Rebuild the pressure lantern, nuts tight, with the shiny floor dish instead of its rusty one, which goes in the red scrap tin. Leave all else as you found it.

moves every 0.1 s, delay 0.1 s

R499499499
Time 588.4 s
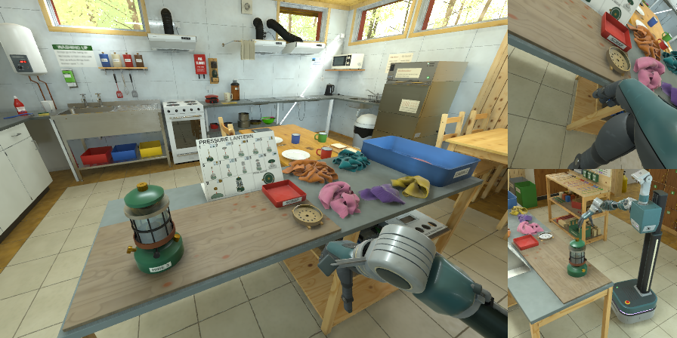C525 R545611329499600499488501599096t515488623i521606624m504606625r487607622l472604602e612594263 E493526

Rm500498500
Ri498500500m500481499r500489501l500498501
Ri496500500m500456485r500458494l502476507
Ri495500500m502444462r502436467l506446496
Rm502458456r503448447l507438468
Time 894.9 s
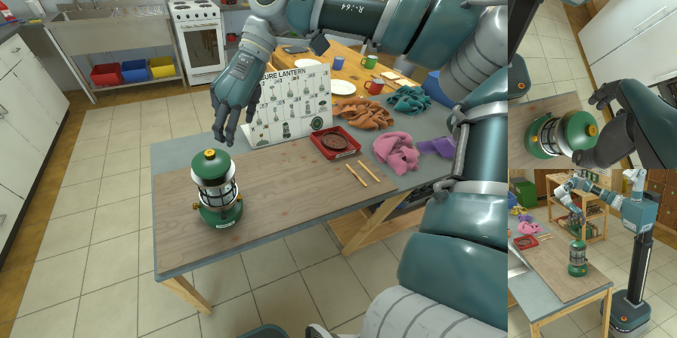C548 R489566339487599508449500414070t515504624i524589626m506589625r490541566l479539559e573522315 E480548

hold
hold
hold
hold
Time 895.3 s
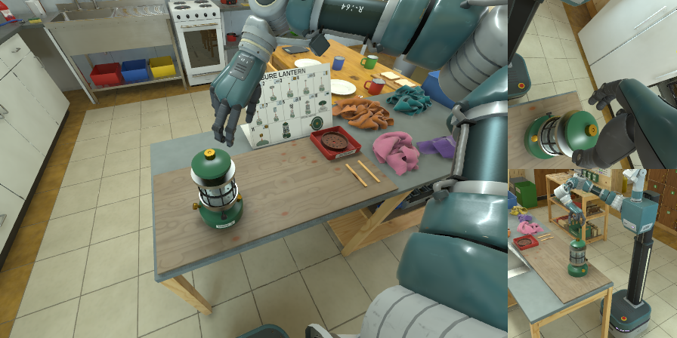C548 R489566339487599508449500414070t515504624i524589626m506589625r490541566l479539559e573522315 E480548

done
